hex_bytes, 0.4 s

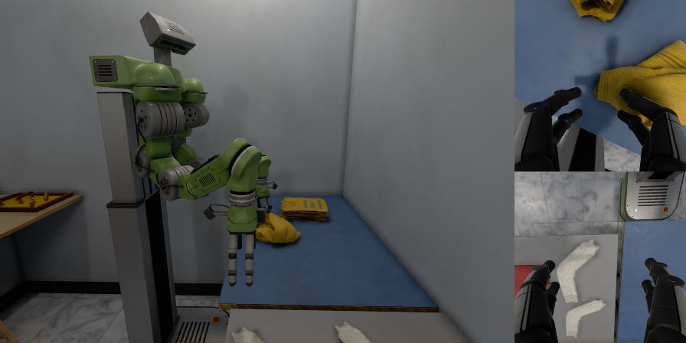R -37 364 566, 0 100 0, 3 0 100, 126, tips 18 -74 147, 18 74 147, -18 74 147, -18 -74 147. L 13 499 1179, 0 100 0, 47 0 -88, 55, tips 18 36 147, 18 -35 146, -18 -35 146, -18 35 146. Base. Camera 563, 0 24 97, 100 1 0

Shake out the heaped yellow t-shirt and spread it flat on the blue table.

8008008008008008000008008008008008008008008008008008008008018339A6800800800903800800800800800800800800800800800800800800800
